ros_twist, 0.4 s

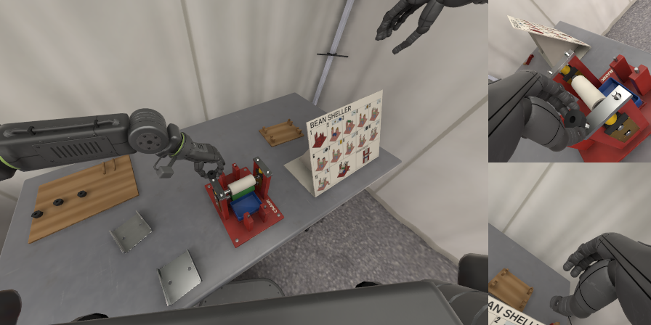R 531 -361 1226, 28 10 -96, 90 33 29, 35, tips 12 15 104, 18 63 105, 3 63 105, -11 64 102, -23 65 92. L 421 59 945, -1 0 -100, -29 96 0, 19, tips 12 -23 104, 20 -55 105, 5 -54 105, -9 -36 47, -18 -36 43. Base. Camera 130 -8 1334, 64 -6 -77, -9 -100 0

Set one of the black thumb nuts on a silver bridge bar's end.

right_twist: {linear: {x: 0.000, y: 0.000, z: 0.000}, angular: {x: 0.00, y: 0.00, z: 0.00}}
right_gripper: {position: 0.035}
right_thumb: {thumb_x: 0.000, thumb_y: 0.000, thumb_z: 0.000}
right_index: {index_x: 0.000, index_y: 0.000, index_z: 0.000}
right_middle: {middle_x: 0.000, middle_y: 0.000, middle_z: 0.000}
right_ring: {ring_x: 0.000, ring_y: 0.000, ring_z: 0.000}
right_little: {little_x: 0.000, little_y: 0.000, little_z: 0.000}
left_twist: {linear: {x: -0.003, y: 0.004, z: -0.014}, angular: {x: 0.00, y: 0.00, z: 0.00}}
left_gripper: {position: 0.004}
left_thumb: {thumb_x: 0.000, thumb_y: 0.000, thumb_z: 0.000}
left_index: {index_x: 0.000, index_y: 0.000, index_z: 0.000}
left_middle: {middle_x: 0.000, middle_y: 0.000, middle_z: 0.000}
left_ring: {ring_x: 0.000, ring_y: 0.000, ring_z: 0.000}
left_little: {little_x: 0.000, little_y: 0.000, little_z: 0.000}
cmd_vel: {linear: {x: 0.000, y: 0.000}, angular: {z: 0.000}}
